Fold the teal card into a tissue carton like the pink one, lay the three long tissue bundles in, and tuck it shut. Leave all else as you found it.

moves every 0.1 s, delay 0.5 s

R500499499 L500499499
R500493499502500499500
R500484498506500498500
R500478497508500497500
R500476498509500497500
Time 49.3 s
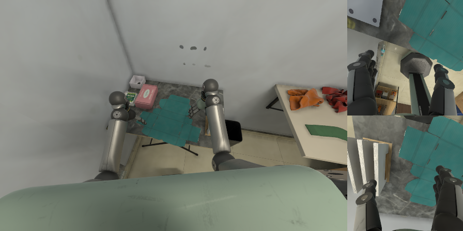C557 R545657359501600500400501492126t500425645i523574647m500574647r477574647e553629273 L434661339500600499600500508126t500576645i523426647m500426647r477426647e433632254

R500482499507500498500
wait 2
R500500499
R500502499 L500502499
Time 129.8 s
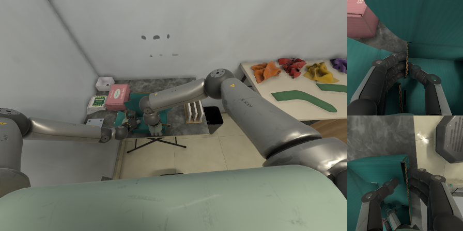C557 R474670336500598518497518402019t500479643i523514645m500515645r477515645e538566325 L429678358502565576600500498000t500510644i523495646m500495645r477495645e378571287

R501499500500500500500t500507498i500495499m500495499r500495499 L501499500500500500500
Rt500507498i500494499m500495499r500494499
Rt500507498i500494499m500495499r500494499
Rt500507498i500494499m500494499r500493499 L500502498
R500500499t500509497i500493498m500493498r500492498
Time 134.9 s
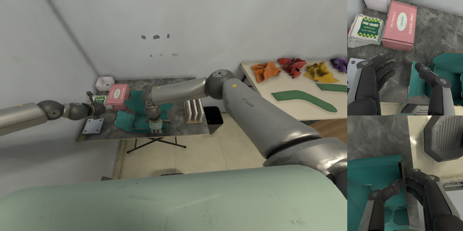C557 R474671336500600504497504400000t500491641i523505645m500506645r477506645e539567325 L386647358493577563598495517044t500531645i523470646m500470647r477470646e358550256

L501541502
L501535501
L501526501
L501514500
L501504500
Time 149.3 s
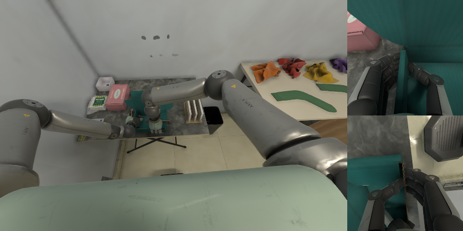C557 R473671336500600505497505400000t500491641i523506645m500505645r477506645e538567325 L430678364490559580598519499007t500513643i523486646m500489645r477494648e387572297

R506492502507498500500t500499500i500499500m500499500r500499500 L499512501502503502500t500483491i500511495m500510496r500518492
R508489504507498499500i500500499m500501500r500501500 L498511501502503503500t500482491
R511488504505497499500i500500499 L497510500503502502500t500481490i500512495m500510496r500518492
R514490503504495500500t500500499i500500499m500501499r500501499 L498508500503502501500i500513495
R515492501504494500500t500499499i500500499r500501499 L499506500r500516493
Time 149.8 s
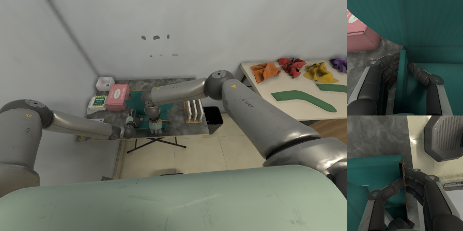C557 R474670336499600507498507400000t500491642i523506646m500506645r477506645e539567325 L430678365489558581598519500006t500513643i523486646m500489646r477494648e388573297

R516493499504493500500t500495500i500503499m500504499r500505500
R516494499504491500500t500486503i500512499m500513500r500513501
R516496498504490500500t500478504i500517500m500516501r500516501
R516498498503489500500t500472503i500517501m500517502r500517501
R516499498503487501500t500471501i500514501m500514501r500515501
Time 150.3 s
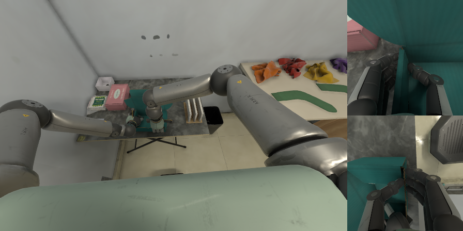C557 R478665337499599516505516401002t500489641i523510647m500508645r477507645e544562327 L430680365488561578598521499004t500512642i523486646m500490645r477496647e387573296

R515499499503486501500t500471499i500512501m500513501r500514501
R512500499504487501500t500475497i500511500m500512500r500512500
R508502499505488501500t500482497
R506503501507485502500t500490498
R507503502508480502500t500497500
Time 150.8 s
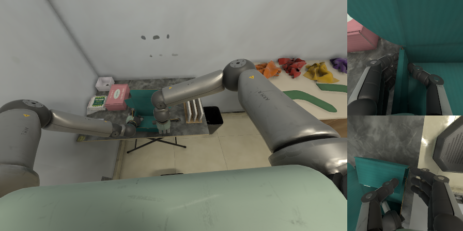C557 R486663336494597522524523406044t500464645i523527646m500526646r477526647e555559328 L430680365488561579598521498004t500512642i523486646m500490645r477496648e387573296

R508503502509479502500t500503501e522495499
R508503502508480502500t500507502
R507503501506484502500t500510502
R505502501505489502500t500511502
R504502503506489501500t500511502
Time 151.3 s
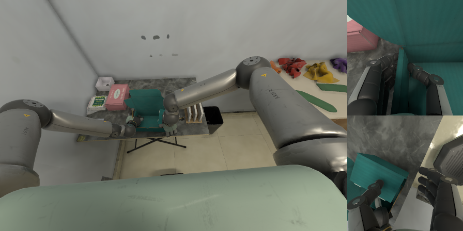C557 R491664337484594529549533420079t500441642i523538646m500538646r477538647e565557328 L430680365489560579598521498004t500512642i523486646m500490645r477496647e388573296

R504502507507487502500t500510501e521505495
R504504511509484503500t500509501e532516490
R504504515512482503500t500508500e537523486
R504504518514481503500e536523484
R504504518514484503500e527518486
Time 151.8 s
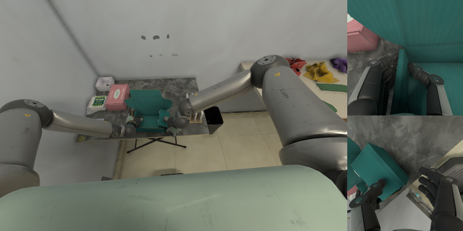C557 R494665338473590534566543439071t500449644i523538646m500538646r477538647e574556327 L430680365489560579598521498004t500512642i523486646m500490645r477496648e387573296

R502504521516494504500e517521488
R499504523518504504500t500501500e508530488
R499504525518510503500t500499500e498532491
R499502525516512502500
R498502521513510501500t500498500
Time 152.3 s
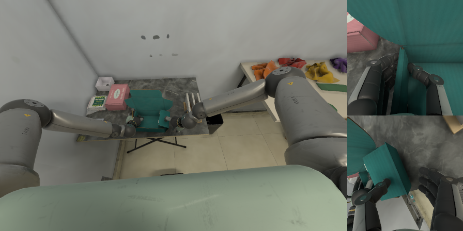C557 R495667345457581541578556472061t500459645i523538646m500538646r477538647e591565321 L429679365488560579598522498004t500512642i523486646m500490645r477496648e387572296

R498501518510508500500t500498500e486516500
R499500510506505500500t500498500e492512498
R499500503t500498500 Le504506501
Rt500498500
R499500499
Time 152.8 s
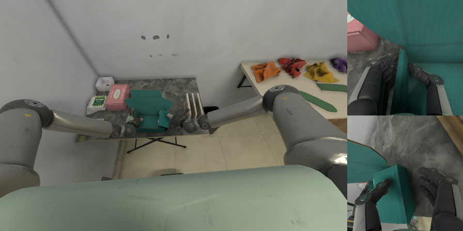C557 R496668359460563567573566482061t500460645i523538646m500538646r477538647e589578318 L429680365488560579598522498004t500512642i523486646m500490645r477496648e387573297

hold
Rt500499500
R495499499500501500500t500504500i500497500m500497500r500497500
R488496498501502501500t500507500i500495500m500495500r500495500
R483496498t500511500
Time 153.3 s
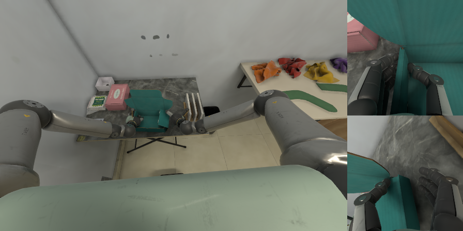C557 R496668363464557573572567483063t500457645i523538646m500538646r477538647e587581317 L430679365489560579598521498004t500512642i523486646m500490645r477496648e387573296

R483498500t500505500i500495500m500495500r500495500
R484499501500500499500t500505500i500495500m500496500r500496500
R486499501499499496500i500499500m500499500r500499500
R488499501499497492500t500511498i500495499m500495499r500495499
R491500501498496489500t500508498i500497499m500497499r500496499
